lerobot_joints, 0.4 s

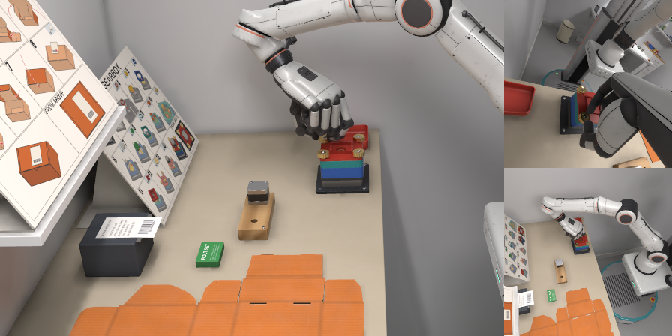R joints 29 43 65 -58 145 121, 513 -275 883, -4 2 -100, -89 46 4, 6, tips 20 46 154, 25 83 156, 9 64 90, -15 61 80, -31 60 73. Torso joints 405. Base. Camera 423 1433 1677, 13 -89 -44, -99 -11 -9
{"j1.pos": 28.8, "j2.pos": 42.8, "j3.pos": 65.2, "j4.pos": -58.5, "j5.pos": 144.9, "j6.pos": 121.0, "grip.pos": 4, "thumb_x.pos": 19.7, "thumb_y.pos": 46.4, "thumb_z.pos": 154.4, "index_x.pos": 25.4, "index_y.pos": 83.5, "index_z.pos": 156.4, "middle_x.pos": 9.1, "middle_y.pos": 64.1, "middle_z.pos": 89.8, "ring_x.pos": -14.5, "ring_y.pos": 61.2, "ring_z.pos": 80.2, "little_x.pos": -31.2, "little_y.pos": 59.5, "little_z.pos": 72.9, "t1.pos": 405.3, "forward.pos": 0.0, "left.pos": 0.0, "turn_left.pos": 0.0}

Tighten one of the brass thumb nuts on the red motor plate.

{"j1.pos": 33.2, "j2.pos": 43.6, "j3.pos": 64.2, "j4.pos": -47.2, "j5.pos": 143.5, "j6.pos": 137.4, "grip.pos": 0, "thumb_x.pos": 31.8, "thumb_y.pos": 69.4, "thumb_z.pos": 143.4, "index_x.pos": 29.3, "index_y.pos": 64.2, "index_z.pos": 145.6, "middle_x.pos": 9.1, "middle_y.pos": 64.1, "middle_z.pos": 88.8, "ring_x.pos": -14.9, "ring_y.pos": 61.6, "ring_z.pos": 79.9, "little_x.pos": -30.6, "little_y.pos": 59.5, "little_z.pos": 72.8, "t1.pos": 405.2, "forward.pos": 0.0, "left.pos": -0.1, "turn_left.pos": 0.0}
